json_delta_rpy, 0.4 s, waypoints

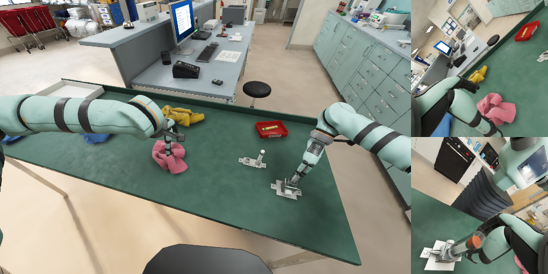R 417 -315 163, 0 0 -100, -76 64 0, 30, tips 13 16 105, 18 59 106, 3 58 105. L 429 144 267, 0 0 -100, -100 0 0, 81, tips 13 10 103, 18 -89 104, 3 -89 105. Base. Camera 100 6 641, 69 5 -72, 7 -100 0

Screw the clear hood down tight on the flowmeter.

{"right": {"position": {"x": -0.3, "y": -0.6, "z": -0.9}, "rotation": {"roll": -0.4, "pitch": 0.1, "yaw": -36.2}, "grip": 0.16, "thumb": {"thumb_x": 0.6, "thumb_y": 12.9, "thumb_z": -2.6}, "index": {"index_x": -0.6, "index_y": -8.9, "index_z": -2.1}, "middle": {"middle_x": 0.0, "middle_y": -3.8, "middle_z": -1.2}}, "left": {"position": {"x": 0.0, "y": -0.1, "z": 0.0}}, "base": {"forward": 0.1, "left": 0.0, "turn_left": 0.0}}
